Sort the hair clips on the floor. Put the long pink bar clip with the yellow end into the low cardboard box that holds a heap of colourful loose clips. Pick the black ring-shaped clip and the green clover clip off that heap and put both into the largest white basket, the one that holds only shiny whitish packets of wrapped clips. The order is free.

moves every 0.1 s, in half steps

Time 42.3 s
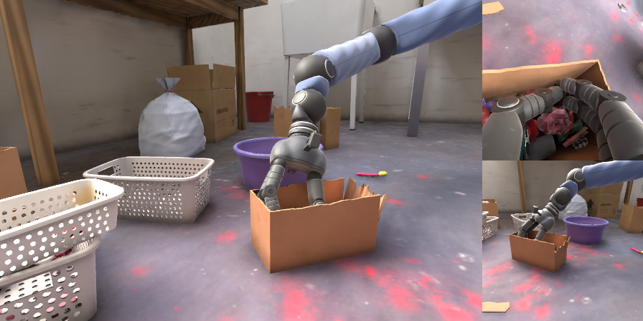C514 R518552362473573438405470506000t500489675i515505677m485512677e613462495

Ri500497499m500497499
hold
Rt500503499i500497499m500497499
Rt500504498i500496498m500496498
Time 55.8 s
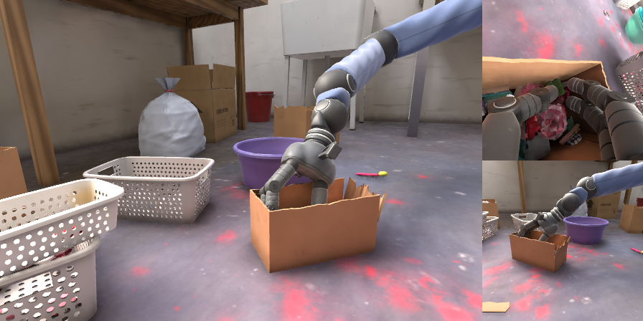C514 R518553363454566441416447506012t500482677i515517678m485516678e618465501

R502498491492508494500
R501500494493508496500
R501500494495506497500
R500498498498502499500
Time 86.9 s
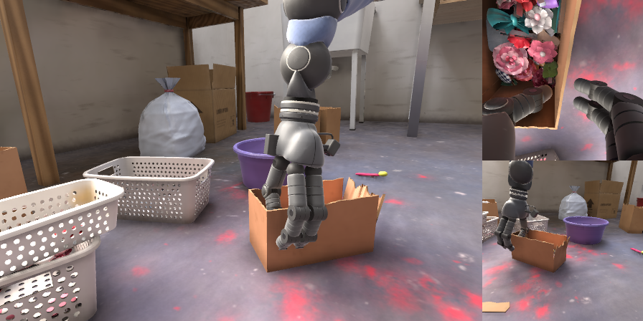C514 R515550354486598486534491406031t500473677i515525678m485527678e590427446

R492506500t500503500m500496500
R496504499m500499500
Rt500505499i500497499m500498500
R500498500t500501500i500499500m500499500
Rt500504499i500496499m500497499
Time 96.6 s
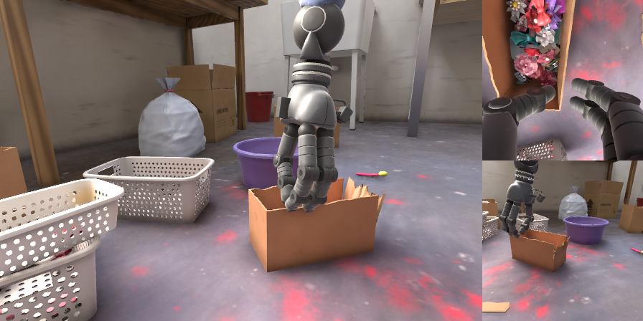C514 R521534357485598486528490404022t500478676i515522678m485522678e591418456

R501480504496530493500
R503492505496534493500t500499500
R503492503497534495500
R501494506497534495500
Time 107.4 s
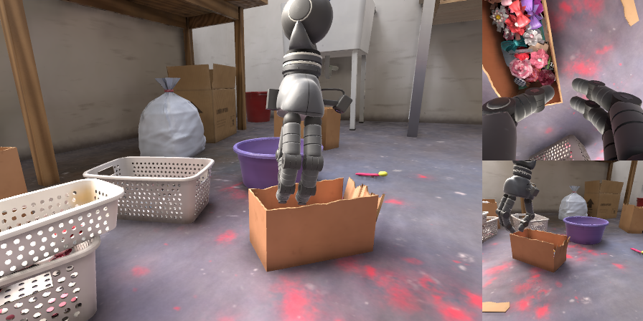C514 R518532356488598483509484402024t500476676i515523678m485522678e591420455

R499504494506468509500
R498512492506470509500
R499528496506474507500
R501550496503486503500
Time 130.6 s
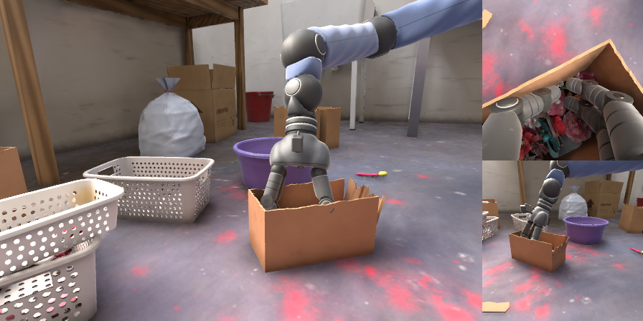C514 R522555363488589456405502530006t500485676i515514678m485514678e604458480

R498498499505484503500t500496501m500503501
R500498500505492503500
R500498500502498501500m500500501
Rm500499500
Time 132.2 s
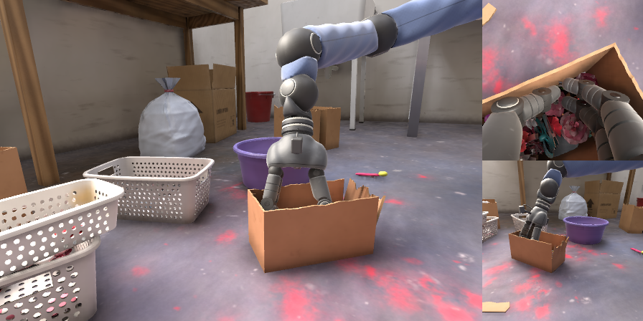C514 R522555363490590457403501525001t500485677i515509677m485509677e603457478

hold
hold
hold
R500500500
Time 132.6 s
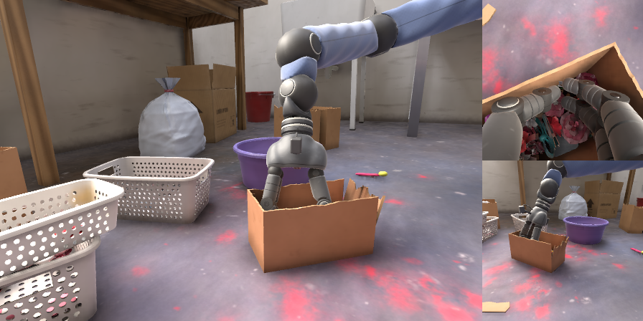C514 R522555363490590457403502525001t500486677i515509677m485509677e603458477

hold
hold
hold
R500498500
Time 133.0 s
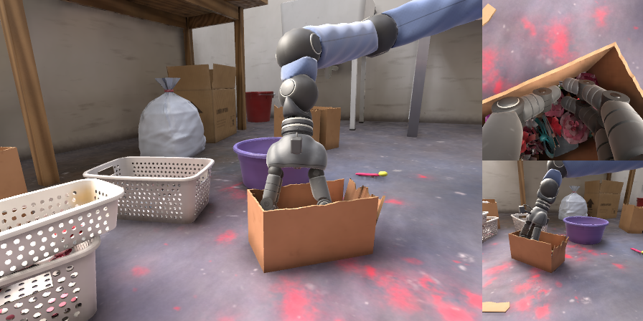C514 R522555363490590457403502525000t500486677i515509677m485508677e603458478

R500496500
hold
R500494500
R500492500
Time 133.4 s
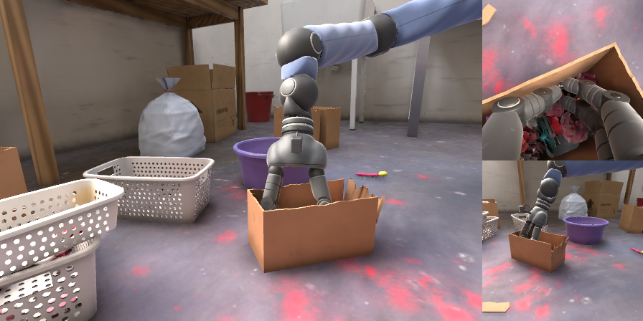C514 R522555363490590457403502526000t500488676i515509677m485508677e603457478

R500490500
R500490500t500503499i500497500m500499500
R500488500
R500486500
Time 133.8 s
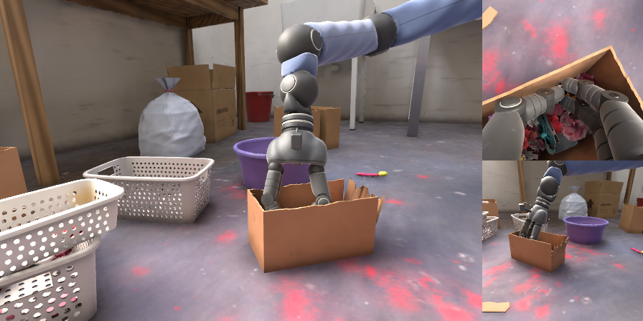C514 R522553363490590457403501526000t500491675i515508678m485507677e603457478

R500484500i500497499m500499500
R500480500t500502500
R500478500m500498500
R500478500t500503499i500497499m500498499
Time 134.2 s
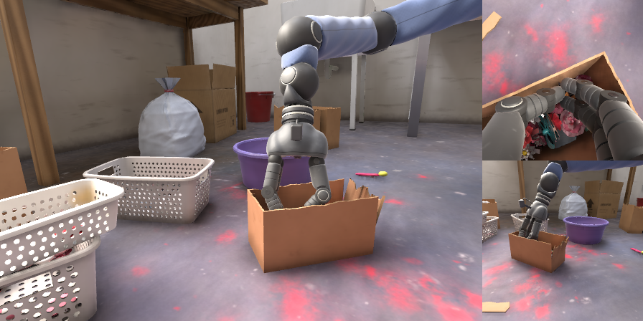C514 R522549363490590457403501526000t500492675i515506677m485507677e603455479

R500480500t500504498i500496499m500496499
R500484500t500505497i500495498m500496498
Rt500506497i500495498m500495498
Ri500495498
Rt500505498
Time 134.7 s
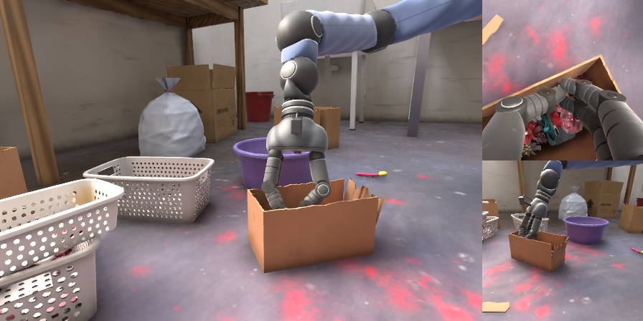C514 R522547363490590457403501526000t500493674i515505677m485505676e603454479

R503496505503492505500t500499501i500500501m500501501
R505494511509482510500i500501500
R504494509508486508500t500497501i500503500m500503501
R501496504505494505500t500492501i500509501m500508501
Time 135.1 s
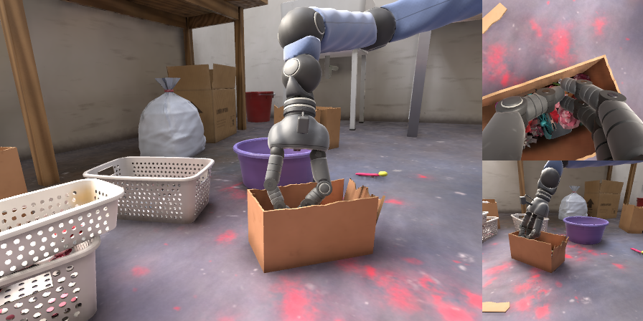C514 R522547365489591460402495517000t500491676i515506677m485507677e603452480

Rt500487501i500514501m500514501
R500496500500500500500t500487501i500514501m500513501
Ri500509500m500509500
hold
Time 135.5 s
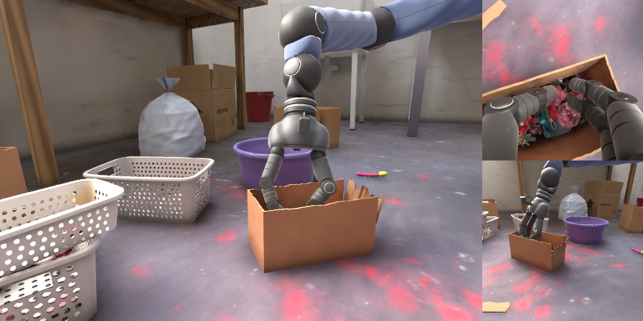C514 R522547365488591460402495517020t500478677i515520678m485520678e603452480

Rt500499500
hold
hold
R502470500
R501442498500498500500t500498500i500502500m500502500
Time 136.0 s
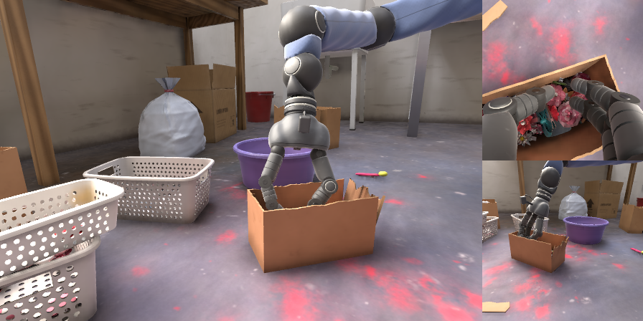C514 R522545365488591460402495517022t500477677i515521678m485521678e603452480

R500426498500494502500
R498430499503488503500m500502500e489462497
R499452496506478507500e484464485
R498474492508468508500
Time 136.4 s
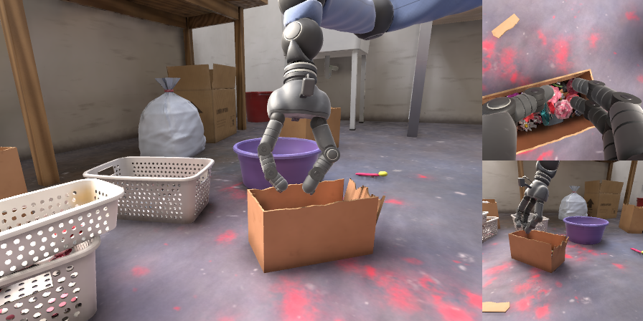C514 R522531364489591461401491507026t500475677i515523678m485523678e601444480

R499490494508466508500
R497492495507466511500
R496494493507466511500
R498494492509466510500
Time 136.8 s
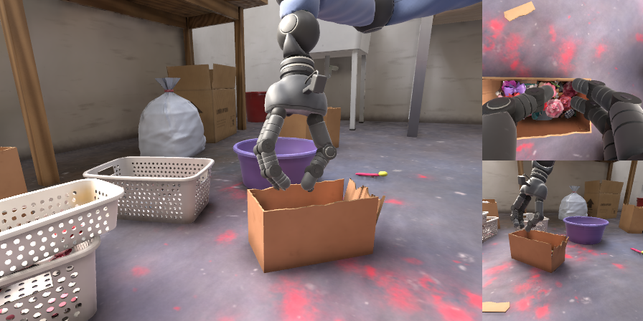C514 R521530363492593464403484480026t500475677i515523678m485523678e598440476

R500496492509466510500
R498496492509466510500
R498496492509466510500e490482474
R499496494507466511500e488480476
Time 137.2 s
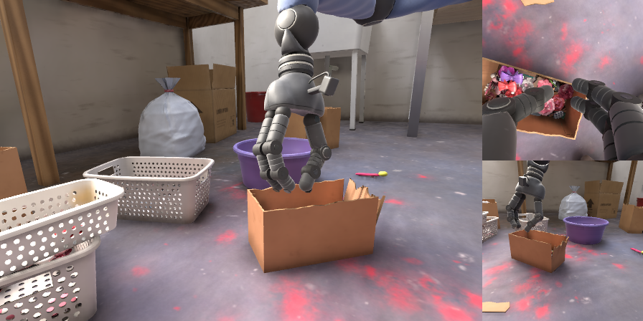C514 R521530362494594468414479454026t500475677i515523678m485523678e596435471

R499496494507466511500
R498496492509466510500
R498498492509466510500
R499496494509466510500
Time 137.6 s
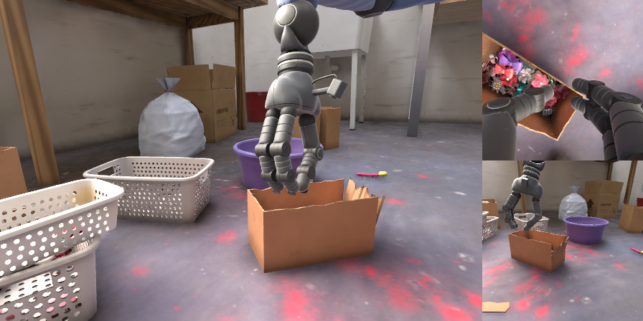C514 R521530360495596472431476432026t500475677i515523678m485523678e594431466

R499496494507468511500
R500496492507468511500
R498498492509466510500
R498496492509466510500
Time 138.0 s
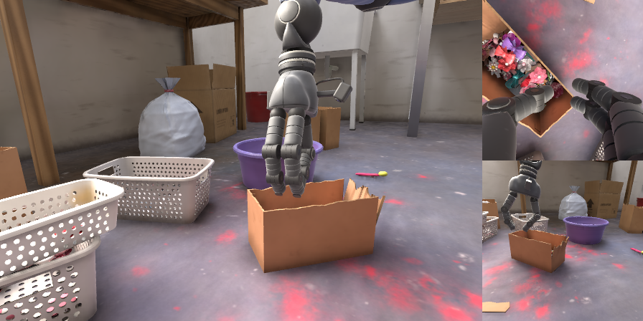C514 R520530359494597476453476415026t500475677i515523678m485523678e593428462

R499498494509466510500e495482479
R500498492507466511500
R498496492507466511500
R499498494509466510500
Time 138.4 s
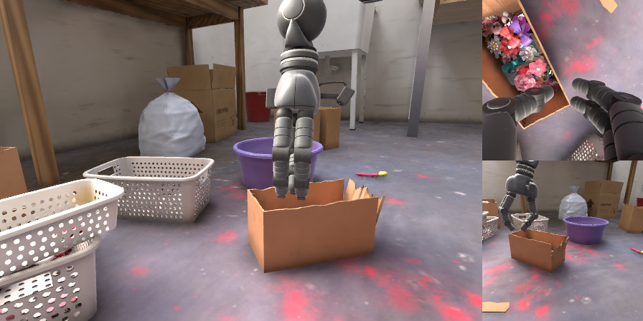C514 R520531357492598479479478405026t500475677i515523678m485523678e591424459

R499498494509466510500
R501498494507466511500
R500498492507468511500
R498500492509466510500e497486480
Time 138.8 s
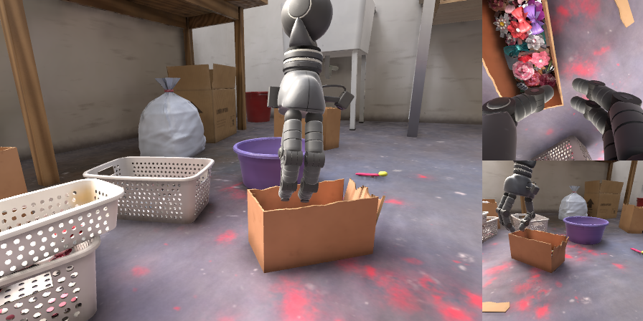C514 R519531356489598483506483402026t500475677i515523678m485523678e591421456

R501504494509466510500e495486481
R501508494507468511500
R501524496504474509500
R499534496503484505500
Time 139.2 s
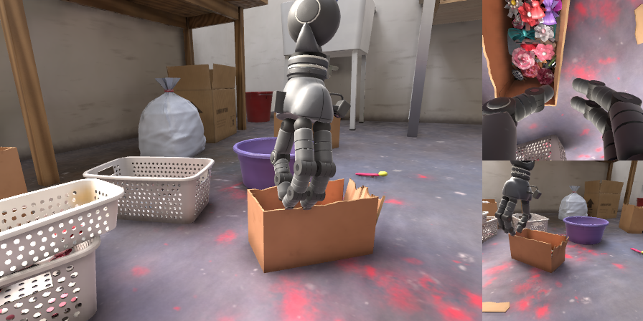C514 R519534355486598485531490405026t500475677i515523678m485523678e590419453

R500550498
R502558500
R502558501
R500544500
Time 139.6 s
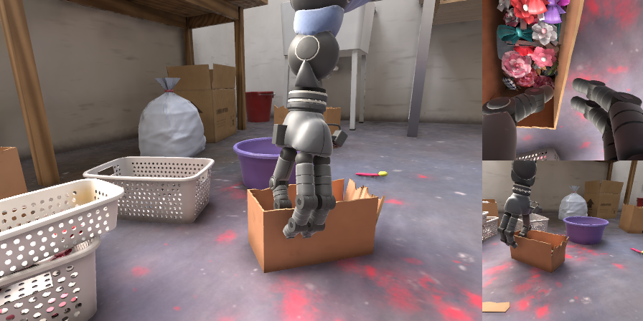C514 R519547355486598486533491406026t500475677i515523678m485523678e590426450

R500522500e500514492
hold
R500494500
hold
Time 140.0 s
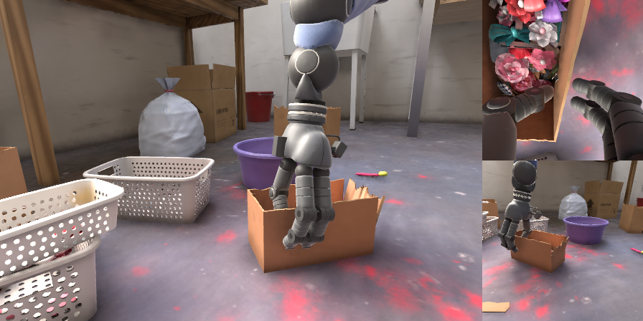C514 R519550355486598485533491406026t500475677i515523678m485523678e590427450

hold
R501500498
R501504498
R501506496
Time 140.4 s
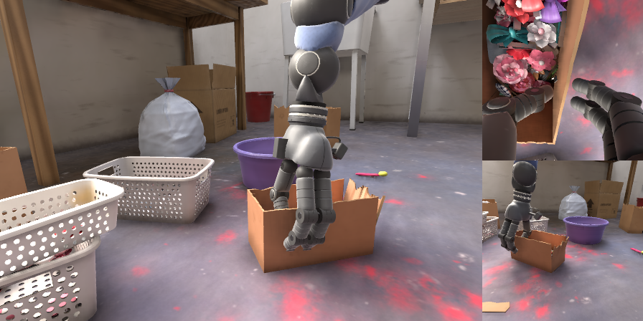C514 R519551354486598485533491406026t500475677i515523678m485523678e590428450

R501506496
R501506498
R502506500
R502508500
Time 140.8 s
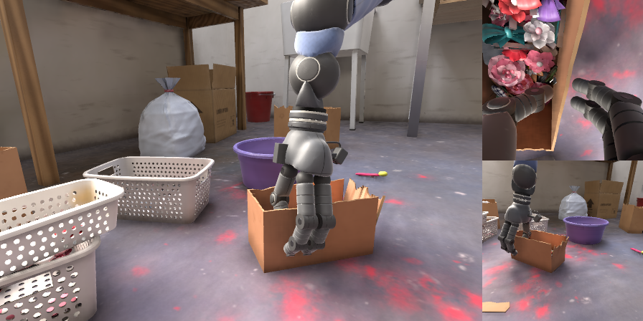C514 R519553354486598485533491406026t500475677i515523678m485523678e590429449

R502508500
R502506500
R502506500
R502506500
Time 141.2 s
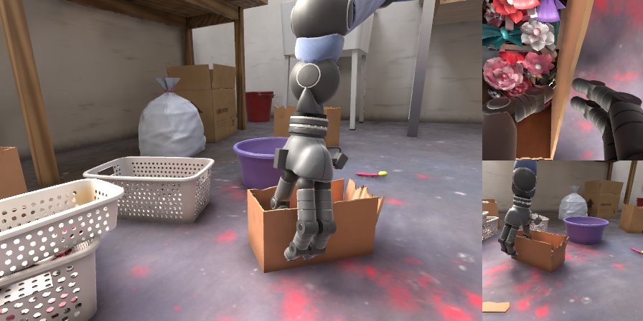C514 R519555354486598485533491406026t500475677i515523678m485523678e590431448

R502504501
R503502503
R503500505
R501498506
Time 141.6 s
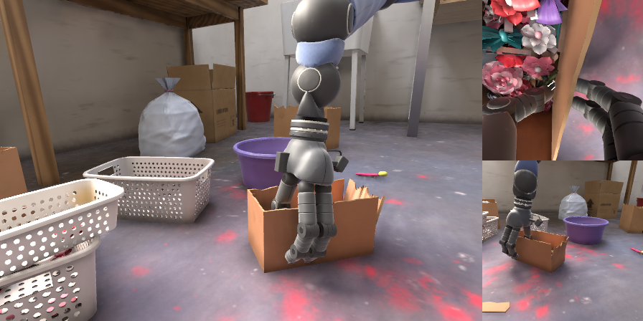C514 R520557355486598485533491406026t500475677i515523678m485523678e591431449

R501496506
R501496506
R499496506
hold
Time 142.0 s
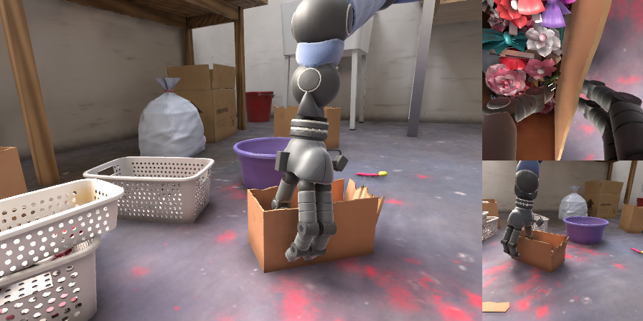C514 R520557356486598485533491406026t500475677i515523678m485523678e591431450

hold
hold
R498492499
R498486499
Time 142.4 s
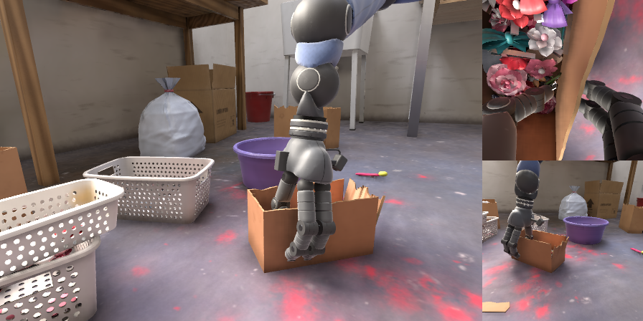C514 R520556356486598485533491406026t500475677i515523678m485523678e591431450

R498480499
R500476498
R500472500
R498472500
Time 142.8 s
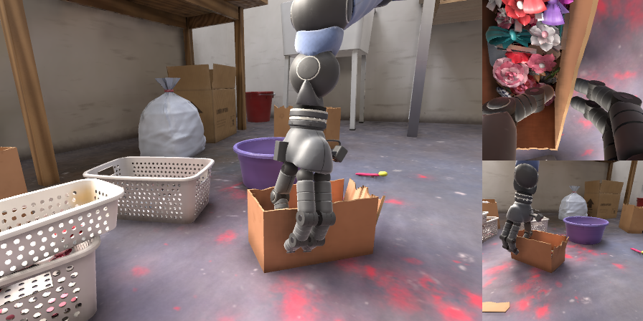C514 R519552356486598485533491406026t500475677i515523678m485523678e591429451

R498482500
hold
hold
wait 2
R502500500
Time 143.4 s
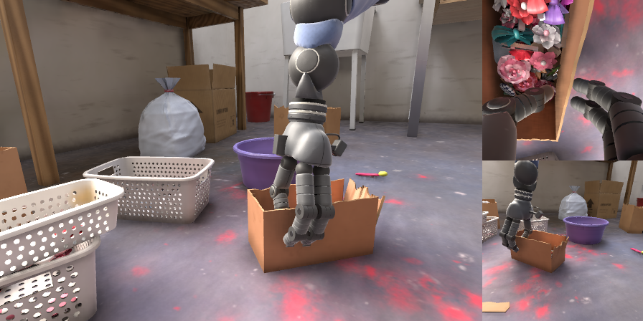C514 R519550356486598485533491406026t500475677i515523678m485523678e590428451

R502506500
R501508498
R501508498
R502508500
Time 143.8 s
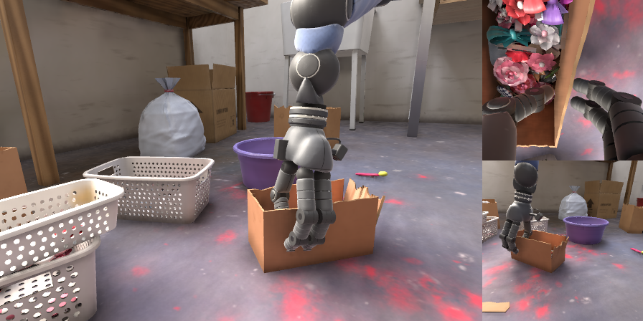C514 R520552355486598485533491406026t500475677i515523678m485523678e590429451

R502508500
R502508500
R502508500
R500508502e498504492
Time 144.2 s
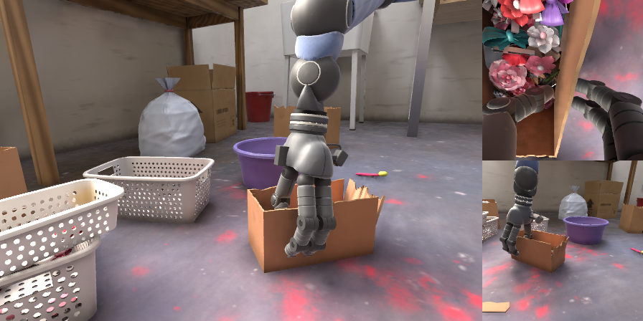C514 R520554355486598485533491406026t500475677i515523678m485523678e591431450

R500506502
R500504502
R503504503
R503502505
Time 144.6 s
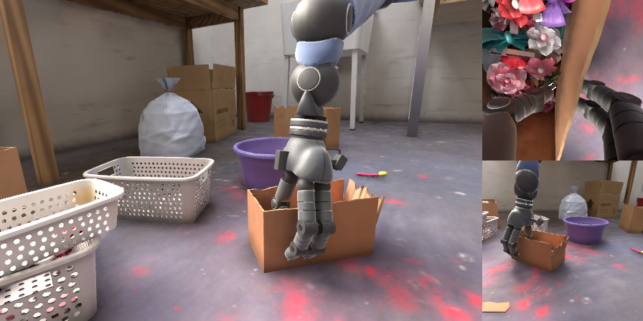C514 R520556356486598485533491406026t500475677i515523678m485523678e591431450

R503498505
R504498507
R504498507
R503498505
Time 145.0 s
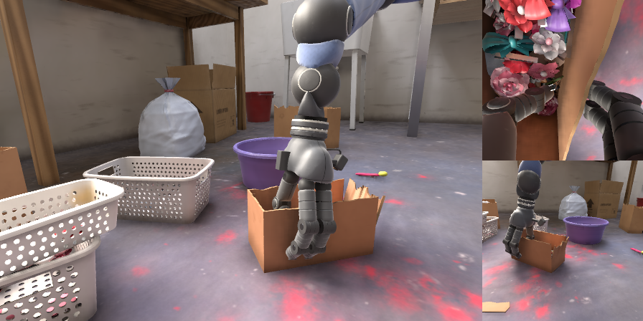C514 R521557357486598485533491406026t500475677i515523678m485523678e591431452

R503496503
R501496506
R501496504
hold
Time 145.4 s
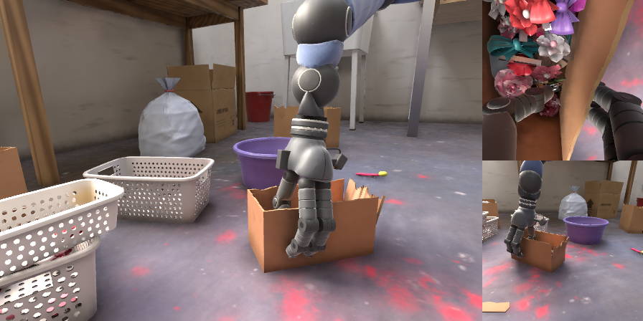C514 R521557358486598485533491406026t500475677i515523678m485523678e591431453

hold
hold
R500494498
R497490497
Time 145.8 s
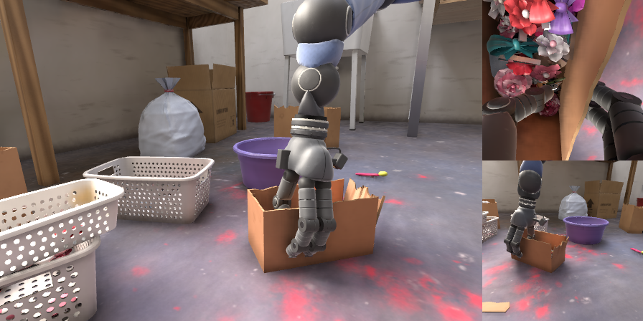C514 R521556358486598485533491406026t500475677i515523678m485523678e591431453

R495486495
R497482495
R499472494
R499468494
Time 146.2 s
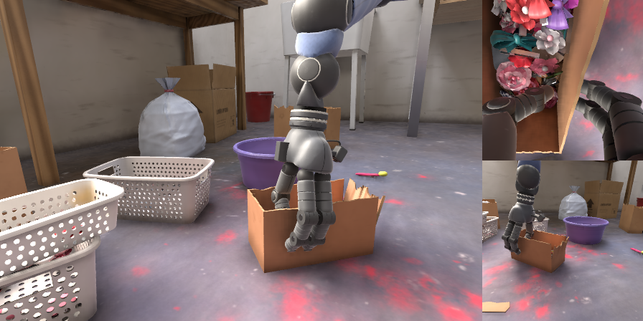C514 R520552357486598485533491406026t500475677i515523678m485523678e591429452

R499476496
hold
hold
hold
R500470500
